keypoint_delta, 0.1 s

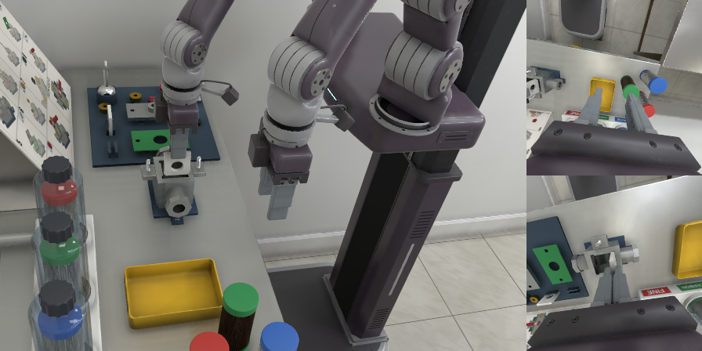R -63 703 866, 0 100 0, 26 0 -97, 6. L 99 584 628, 0 100 0, 25 0 -97, 43. Base. Camera 1698, 9 65 76, 99 -14 0

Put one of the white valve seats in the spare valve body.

R500500500502500494499500505 L500500500 B500500500
